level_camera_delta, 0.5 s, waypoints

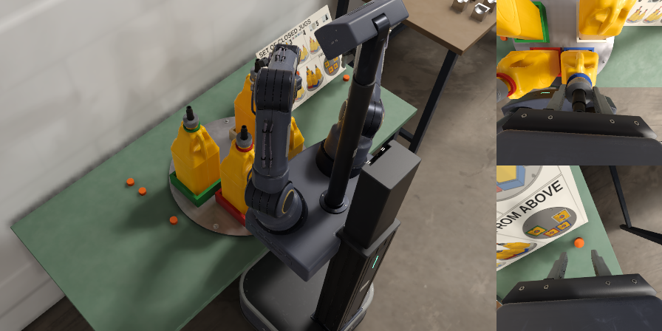R 423 1537 1632, 0 100 0, 93 0 37, 46. L 105 1252 1120, 0 100 0, 77 0 64, 49. Base. Camera 1620, 0 81 58, 100 0 0

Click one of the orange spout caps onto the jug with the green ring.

R500500500 L500503499500628500490
